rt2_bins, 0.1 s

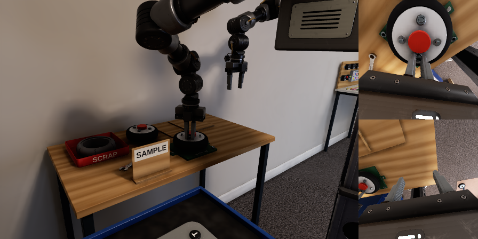R 440 -300 1066, 0 0 -100, -26 -96 0, 70. L 445 73 914, 0 0 -100, -94 -34 0, 13. Base. Camera -46 770 1255, 59 -75 -30, -79 -62 1

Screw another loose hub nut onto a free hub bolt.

0 128 128 128 128 128 128 92 128 128 128 128 128 126 191 128 128 128
